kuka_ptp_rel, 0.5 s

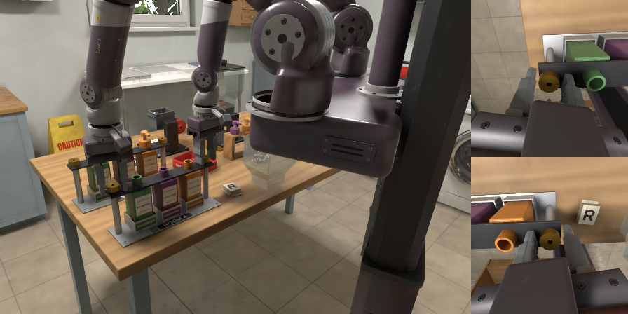R joints -26 35 42 94 1 10 37, 362 -44 138, 0 0 -100, -21 -98 0, 38. L joints 3 42 36 82 0 19 -36, 454 210 138, 0 0 -100, -55 -84 0, 38. Torso joints 886. Base. Camera -103 690 521, 41 -82 -40, -88 -46 3

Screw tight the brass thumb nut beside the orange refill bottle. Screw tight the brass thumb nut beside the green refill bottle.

R: PTP_REL {A1 -0.37, A2 -0.52, A3 0.82, A4 -0.54, A5 -2.53, A6 0.16, A7 -59.61}
L: PTP_REL {A1 0.08, A2 0.05, A3 -0.04, A4 0.06, A5 0.05, A6 -0.17, A7 62.37}
